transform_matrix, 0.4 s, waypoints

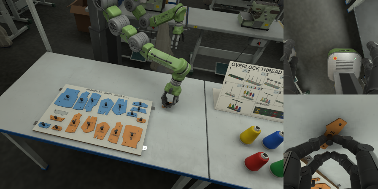R 667 -372 25, 0 -28 -96, 100 -3 0, 9, tips 18 -14 146, 18 11 146, -18 6 147, -18 -7 147. L 467 195 85, 18 0 -98, 0 -100 0, 126, tips 18 74 147, 18 -74 147, -18 -74 147, -18 74 147. Base. Camera 833 -1021 826, -31 58 -75, 85 53 6
right matrix: 0.027 1.000 -0.004 0.667 0.960 -0.027 -0.277 -0.372 -0.277 0.004 -0.961 0.025; gripper: 0.009; thumb: 0.018 -0.014 0.146; index: 0.018 0.011 0.146; middle: -0.018 0.006 0.147; ring: -0.018 -0.007 0.147
left matrix: 0.984 -0.004 0.177 0.467 -0.003 -1.000 -0.004 0.195 0.177 0.003 -0.984 0.085; gripper: 0.126; thumb: 0.018 0.074 0.147; index: 0.018 -0.074 0.147; middle: -0.018 -0.074 0.147; ring: -0.018 0.074 0.147
base: 0.000 0.000 0.000

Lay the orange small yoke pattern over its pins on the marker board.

right matrix: 0.026 1.000 -0.004 0.667 0.960 -0.026 -0.278 -0.371 -0.278 0.004 -0.961 0.029; gripper: 0.000; thumb: 0.018 -0.001 0.140; index: 0.018 -0.008 0.137; middle: -0.018 -0.015 0.136; ring: -0.018 0.014 0.136
left matrix: 0.984 -0.004 0.177 0.467 -0.003 -1.000 -0.003 0.195 0.177 0.002 -0.984 0.085
